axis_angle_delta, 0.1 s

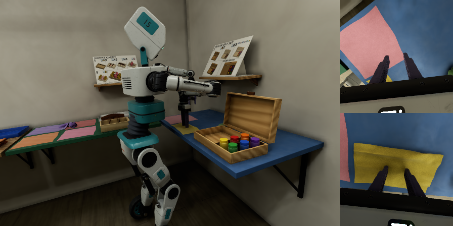R 332 -38 824, 0 -1 -100, -19 -98 1, 49. L 551 149 939, 0 0 -100, 85 -52 0, 43. Base. Camera -401 -1083 1234, 49 84 -23, 85 -51 -8

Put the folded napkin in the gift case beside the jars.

right position: 0.0 0.0 -0.2
left position: 0.0 0.0 0.0
base: 0.0 0.0 0.0
